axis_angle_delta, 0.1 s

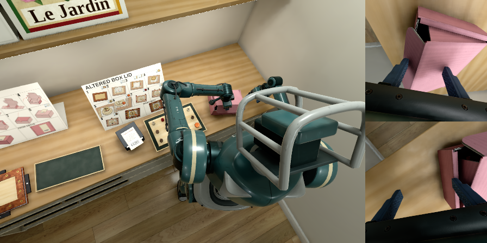R 522 -231 71, -2 21 -98, -14 97 21, 100. L 468 -45 107, 21 -30 -93, 97 19 16, 69. Base. Camera -94 296 1063, 40 -7 -91, 3 -100 9

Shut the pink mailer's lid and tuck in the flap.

right position: -0.1 -0.2 -0.9; rotation: -0.98 0.15 -0.12 2.0; gripper: 10.0
left position: -0.3 -0.1 -1.0; rotation: -0.18 0.95 -0.27 3.7; gripper: 7.6
base: 0.0 0.0 0.0
